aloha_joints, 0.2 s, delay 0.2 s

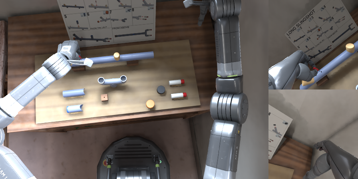R joints 90 17 -40 38 36 -76 15, 740 -273 275, 5 -1 -100, 99 -11 5, 96, tips 15 -12 123, 21 106 124, 4 106 125, -13 107 122, -28 104 102. L joints 97 46 -99 92 62 -58 57, 604 228 144, 2 -3 -100, -100 -1 -2, 0, tips 15 -37 124, 16 -55 125, 7 -45 63, -10 -42 56, -22 -42 51. Torso joints 278. Base. Camera 267 -2 1019, 21 -1 -98, -2 -100 1
[1.687, 0.811, -1.722, 1.602, 1.084, -1.006, 0.987, 0.00, 0.015, -0.037, 0.124, 0.016, -0.055, 0.125, 0.007, -0.045, 0.063, -0.010, -0.042, 0.056, -0.022, -0.042, 0.051, 1.566, 0.297, -0.705, 0.655, 0.629, -1.322, 0.258, 1.00, 0.015, -0.012, 0.123, 0.021, 0.106, 0.124, 0.004, 0.106, 0.125, -0.013, 0.107, 0.122, -0.028, 0.104, 0.102, 0.278, 0.000, 0.000, 0.000]

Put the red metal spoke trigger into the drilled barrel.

[1.682, 0.808, -1.728, 1.615, 1.044, -1.008, 1.013, 0.00, 0.016, -0.046, 0.121, 0.017, -0.047, 0.122, 0.007, -0.045, 0.063, -0.010, -0.042, 0.056, -0.022, -0.042, 0.051, 1.568, 0.296, -0.704, 0.653, 0.629, -1.322, 0.258, 1.00, 0.015, -0.012, 0.123, 0.021, 0.106, 0.124, 0.004, 0.106, 0.125, -0.013, 0.107, 0.122, -0.028, 0.104, 0.102, 0.278, 0.000, 0.000, 0.000]
